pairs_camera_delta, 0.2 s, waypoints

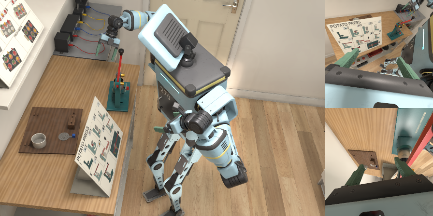R -340 -307 2103, -33 91 25, 90 22 38, 86. L 18 57 1509, -61 2 79, 68 -50 53, 110. Base. Camera 1533, 10 -71 -70

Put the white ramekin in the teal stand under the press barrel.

R: position x=-18 y=+18 z=-10 rotation rx=-1.2 ry=-9.3 rz=-2.1 | L: position x=+0 y=+0 z=+0
